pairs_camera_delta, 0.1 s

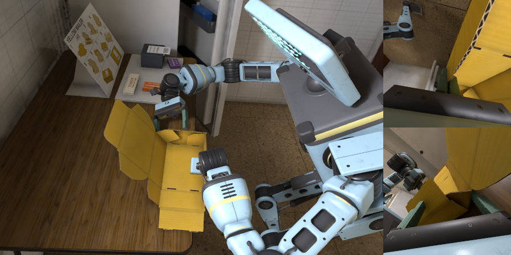R -76 10 1139, 6 87 -48, -88 27 39, 110. L 48 146 1043, -6 26 96, -100 -8 -4, 2. Base. Camera 1577, 8 -75 -65

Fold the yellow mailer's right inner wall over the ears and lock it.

R: position x=+27 y=+7 z=-3 rotation rx=-0.4 ry=-6.9 rz=+7.2 | L: position x=-2 y=-1 z=+1 rotation rx=+0.0 ry=-0.4 rz=-0.3 grip=-2 | base forward=+0 left=+0 turn_left=+0.0
